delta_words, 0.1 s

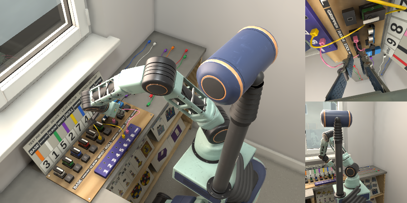R -148 1104 938, 27 82 51, -88 -1 47, 20. Base. Camera 1187, 0 74 67, 100 0 0

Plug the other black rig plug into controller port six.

R right 2 up 4 near 1 tipaway 0 close 1 B500500500
